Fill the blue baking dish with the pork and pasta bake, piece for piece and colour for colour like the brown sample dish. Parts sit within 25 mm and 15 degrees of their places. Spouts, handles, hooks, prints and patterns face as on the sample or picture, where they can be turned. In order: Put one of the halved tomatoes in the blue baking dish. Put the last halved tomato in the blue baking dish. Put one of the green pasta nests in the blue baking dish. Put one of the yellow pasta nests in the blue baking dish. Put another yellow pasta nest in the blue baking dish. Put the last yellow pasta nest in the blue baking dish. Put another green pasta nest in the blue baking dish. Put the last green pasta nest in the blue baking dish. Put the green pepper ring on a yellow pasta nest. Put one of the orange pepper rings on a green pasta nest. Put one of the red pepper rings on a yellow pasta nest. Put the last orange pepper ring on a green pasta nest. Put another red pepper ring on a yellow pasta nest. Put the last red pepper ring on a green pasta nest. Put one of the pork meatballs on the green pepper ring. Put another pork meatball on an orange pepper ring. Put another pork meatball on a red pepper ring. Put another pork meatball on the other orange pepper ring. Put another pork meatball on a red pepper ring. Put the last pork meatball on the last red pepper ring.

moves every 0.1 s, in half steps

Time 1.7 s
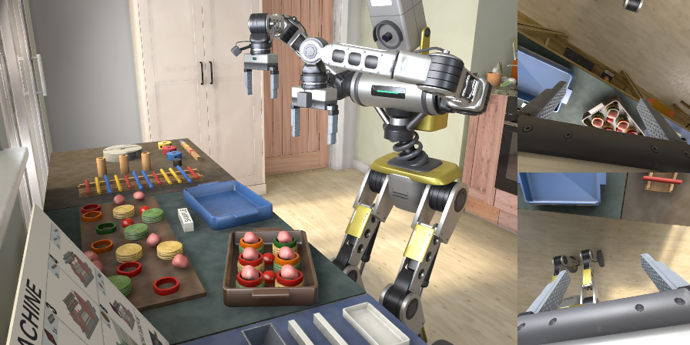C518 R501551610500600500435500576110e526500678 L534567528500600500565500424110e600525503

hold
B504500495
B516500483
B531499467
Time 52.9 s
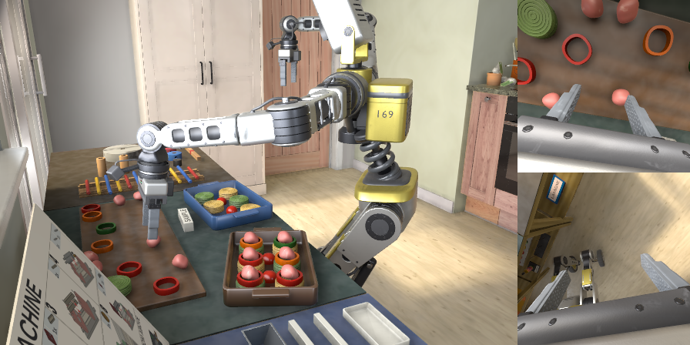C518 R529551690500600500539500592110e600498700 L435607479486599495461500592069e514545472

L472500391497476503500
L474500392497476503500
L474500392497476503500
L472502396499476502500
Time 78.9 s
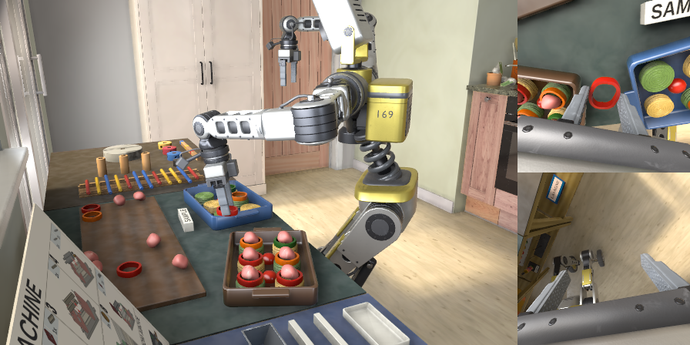C518 R529551690500600500539500592110e600498700 L480607513517599497511501599045e526543468

L541502594502524499500
L541502594500524500500
L541506594500522500500
L541512594502522499500
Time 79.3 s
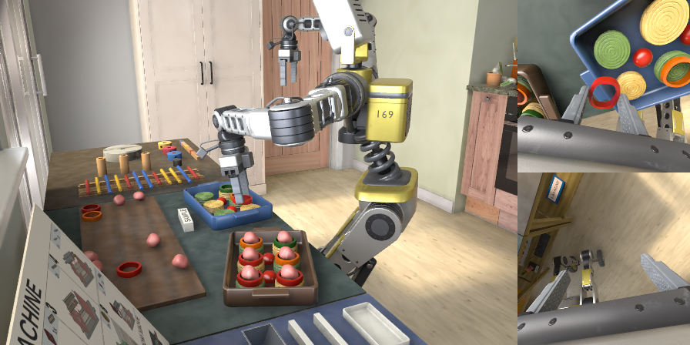C518 R529551690500600500539500592110e600498700 L488608530516599495527501596045e515545472

L532526574502520499500
L523538551500514500500
L511538526500506500500e470506518
L503528509
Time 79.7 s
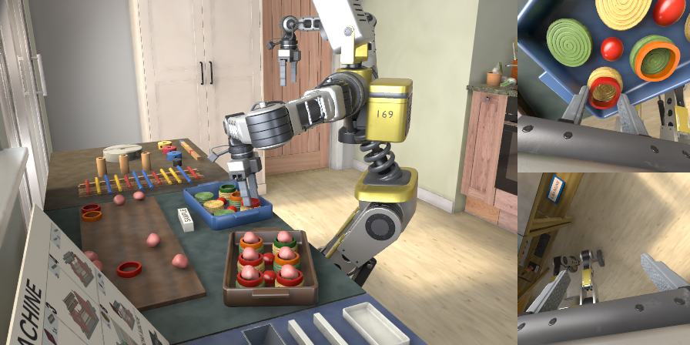C518 R529551690500600500539500592110e600498700 L493615542516598493537501593045e505548478

L500516500
hold
hold
hold
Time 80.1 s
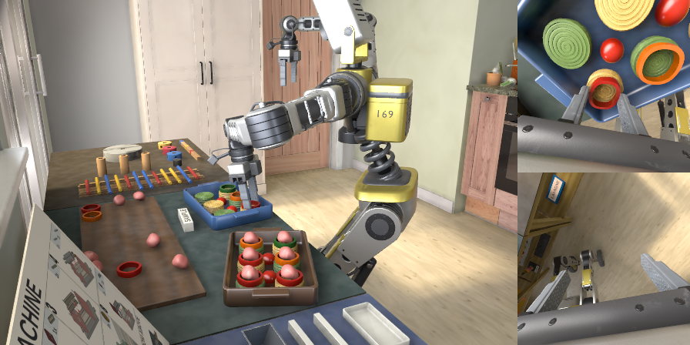C518 R529551690500600500539500592110e600498700 L493616542516599493537500593045e504548478

L500500500500500500519
hold
hold
hold
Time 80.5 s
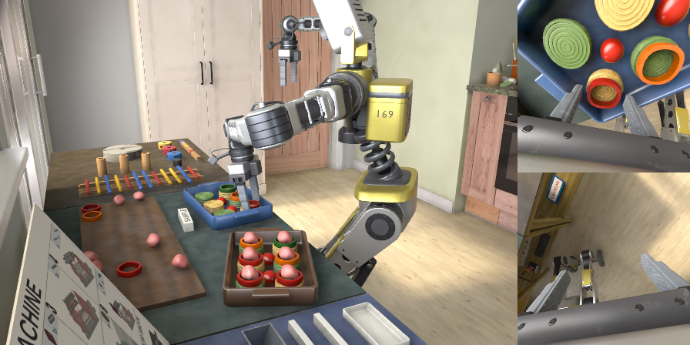C518 R529551690500600500539500592110e600498700 L493616542516599493537500593064e504548478

hold
hold
L479478500501502502500
L454460499504502507500
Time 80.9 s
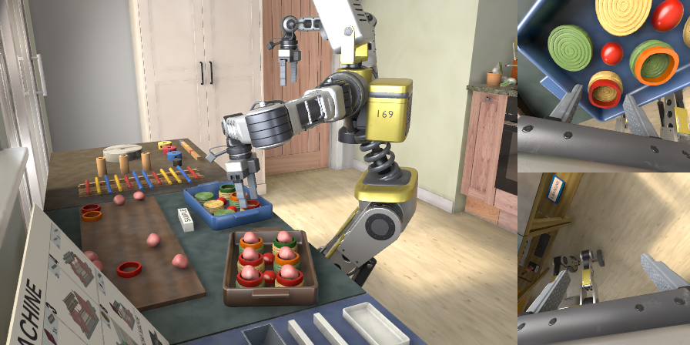C518 R529551690500600500539500592110e600498700 L490613542514599494537500593064e504547478

L423466498505500512500
L401484498506502516500
L386494497509502519500
L386498497509502519500
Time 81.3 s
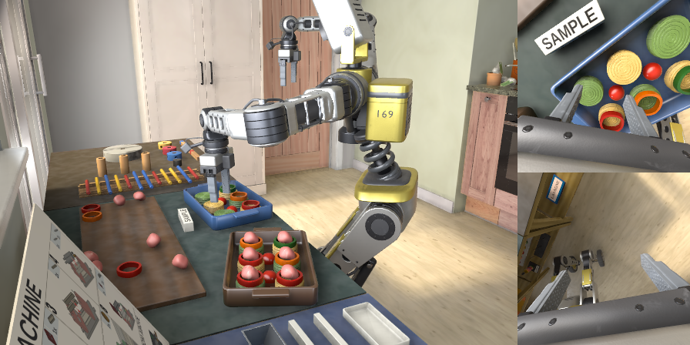C518 R529551690500600500539500592110e600498700 L472610542504600498538500592064e503547479

L387500496509502519500
L385500495508502521500
L385500495508502521500
L386498497506502521500e472498523
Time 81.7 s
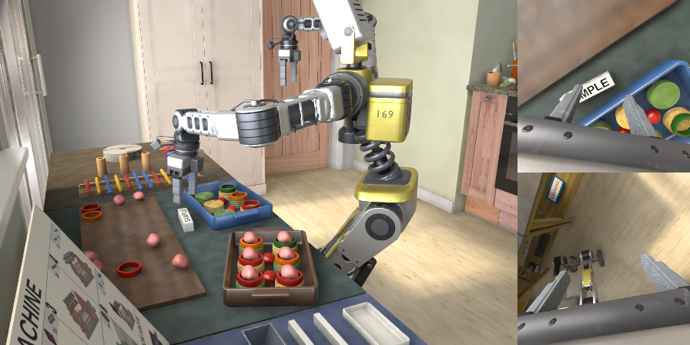C518 R529551690500600500539500592110e600498700 L444610540488599505540500592064e499548483

L386500497507502519500e471496527
L384498497509502519500
L386500497509502519500
L386500497508502521500
